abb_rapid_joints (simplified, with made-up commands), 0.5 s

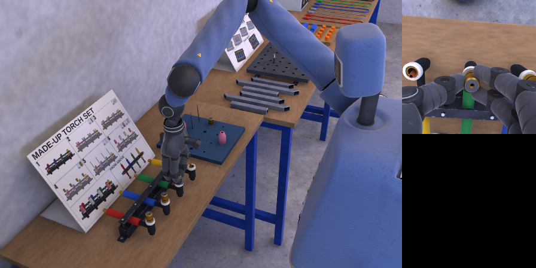R joints 125 11 -103 116 -69 28 101, 567 121 88, 0 0 -100, -10 100 0, 7, tips 0 -15 176, 15 14 178, -15 13 177. Torso joints 506. Base. Camera -79 963 998, 45 -68 -58, -86 -52 -5
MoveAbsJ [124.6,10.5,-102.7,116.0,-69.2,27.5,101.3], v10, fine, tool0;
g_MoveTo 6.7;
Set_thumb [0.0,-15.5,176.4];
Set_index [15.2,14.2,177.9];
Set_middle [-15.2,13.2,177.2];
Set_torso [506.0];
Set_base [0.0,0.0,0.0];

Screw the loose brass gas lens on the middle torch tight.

MoveAbsJ [121.2,10.8,-98.6,115.8,-74.0,26.2,155.5], v40, fine, tool0;
g_MoveTo 0.0;
Set_thumb [0.0,-2.5,170.4];
Set_index [15.2,2.9,173.7];
Set_middle [-15.2,6.2,175.2];
Set_torso [504.9];
